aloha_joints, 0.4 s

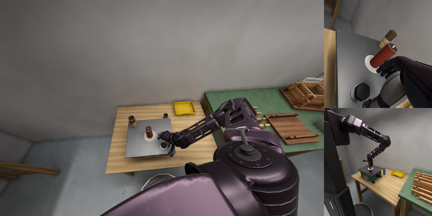R joints 49 55 -114 116 -13 -45 92, 328 -144 247, 0 3 -100, 91 42 1, 64, tips 12 1 104, 18 77 105, 3 78 105, -11 78 102, -23 77 91. Torso joints 916. Base. Head -25 53. Camera 117 -34 929, 54 -25 -80, -42 -91 0
[0.856, 0.964, -1.997, 2.025, -0.232, -0.783, 1.606, 0.80, 0.012, 0.001, 0.104, 0.018, 0.077, 0.105, 0.003, 0.078, 0.105, -0.011, 0.078, 0.102, -0.023, 0.077, 0.091, 0.916, 0.000, 0.000, 0.000, -0.434, 0.929]

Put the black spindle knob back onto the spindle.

[0.825, 0.923, -1.997, 1.953, -0.258, -0.764, 1.592, 0.81, 0.012, 0.000, 0.104, 0.018, 0.078, 0.105, 0.003, 0.078, 0.105, -0.011, 0.078, 0.102, -0.023, 0.079, 0.090, 0.916, 0.000, 0.000, 0.000, -0.433, 0.929]
